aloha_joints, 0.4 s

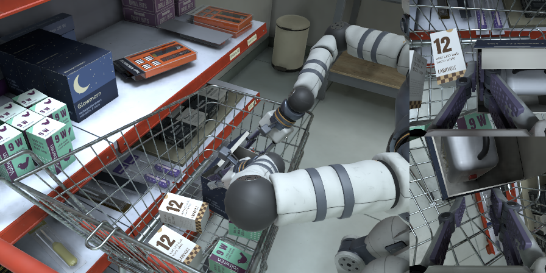R joints 105 32 71 119 43 65 28, 434 -55 173, 48 19 -86, 86 -32 41, 37. L joints 110 41 57 123 19 59 108, 473 121 179, 69 -17 -70, -14 -98 11, 2. Torso joints 391. Camera 144 797 939, 37 -69 -62, -89 -47 0
[1.924, 0.715, 0.996, 2.142, 0.325, 1.032, 1.882, 0.02, 1.834, 0.566, 1.236, 2.085, 0.749, 1.131, 0.483, 0.31, 0.391]

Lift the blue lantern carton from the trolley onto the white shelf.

[1.921, 0.713, 0.995, 2.141, 0.320, 1.033, 1.883, 0.00, 1.827, 0.536, 1.240, 2.065, 0.749, 1.140, 0.501, 0.29, 0.391]
